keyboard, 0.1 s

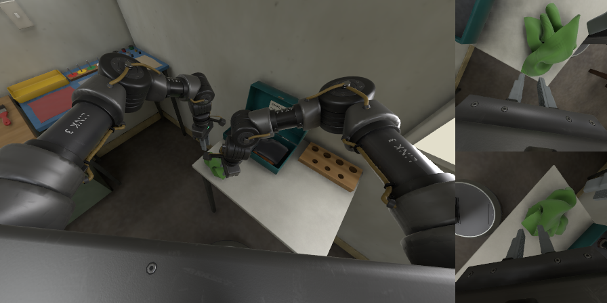R -14 613 338, -21 96 17, -27 -23 94, 27. L -102 616 467, 2 98 -20, -33 -18 -93, 27. Base. Head 5 55. Camera 691, 0 82 57, 100 0 0

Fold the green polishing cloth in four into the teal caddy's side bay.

R> a1 f2 i2 q3 L> f2 s1 k1 j1
